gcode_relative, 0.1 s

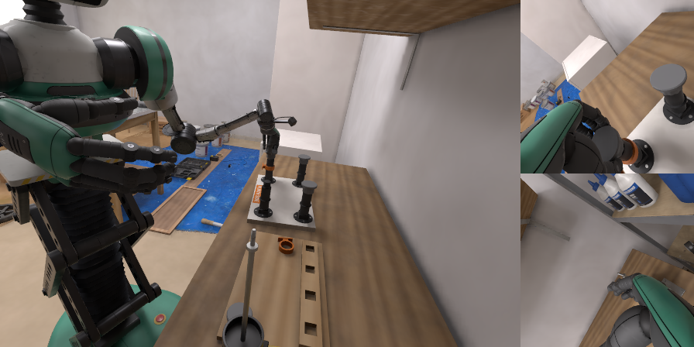R 459 -52 410, 17 99 -3, 91 -17 -39, 96, tips 15 -12 123, 21 106 124, 4 106 125, -13 107 122, -28 104 102. L 227 627 146, 0 0 -100, 28 -96 0, 37, tips 15 -19 124, 21 -71 126, 4 -70 125, -12 -67 122, -28 -70 109. Base. Camera 748 -215 503, -51 75 -42, 80 59 9

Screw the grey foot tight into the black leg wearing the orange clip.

T2 G91 G1 X0.0 Y0.0 Z0.0 A0.0 B0.0 C-2.0 S18.2
T2 M100 (thumb) 0.2 -1.9 -0.1
T2 M100 (index) 0.0 1.6 -0.1
T2 M100 (middle) 0.0 1.6 -0.2
